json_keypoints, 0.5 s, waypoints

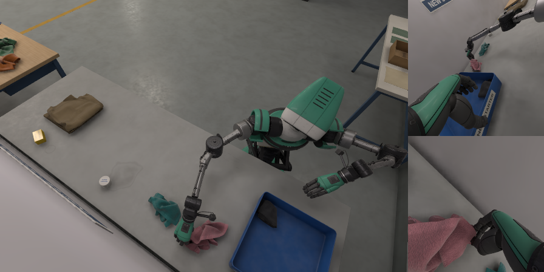R 711 -539 42, 4 0 -100, 96 -27 4, 0, tips 16 41 122, 21 57 125, 4 56 124, -13 53 122, -27 54 109. L 462 33 223, 6 -17 -98, -35 92 -18, 68, tips 15 -5 124, 21 -88 125, 4 -88 125, -13 -88 121, -27 -89 109. Base. Camera 877 -496 1161, -57 -1 -82, -9 99 5
{"right": {"points": [706.2, -539.1, 162.0, 701.5, -536.4, 41.7, 721.1, -541.8, 42.6], "thumb": [16.1, 40.8, 122.1], "index": [21.3, 56.9, 125.1], "middle": [3.8, 55.5, 123.9], "ring": [-12.7, 52.8, 122.0], "little": [-27.3, 54.3, 109.4]}, "left": {"points": [454.2, 53.2, 341.1, 446.6, 73.4, 215.2, 477.4, -7.0, 230.8], "thumb": [14.5, -5.4, 124.4], "index": [21.3, -87.6, 125.4], "middle": [3.8, -88.2, 125.2], "ring": [-12.7, -88.2, 121.4], "little": [-26.9, -89.0, 109.2]}, "base": [0.0, 0.0, 0.000]}

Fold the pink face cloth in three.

{"right": {"points": [684.5, -533.9, 202.7, 685.0, -532.7, 82.2, 704.2, -538.0, 83.9], "thumb": [17.1, 52.1, 118.3], "index": [20.3, 46.9, 122.1], "middle": [3.8, 52.9, 123.3], "ring": [-12.7, 51.8, 122.0], "little": [-27.2, 53.2, 109.4]}, "left": {"points": [454.2, 53.3, 340.9, 446.6, 73.5, 215.0, 477.4, -6.9, 230.7], "thumb": [14.6, -5.1, 124.3], "index": [21.3, -87.2, 125.4], "middle": [3.9, -88.0, 125.2], "ring": [-12.7, -87.9, 121.4], "little": [-27.2, -90.7, 109.1]}, "base": [0.1, 0.0, 0.000]}
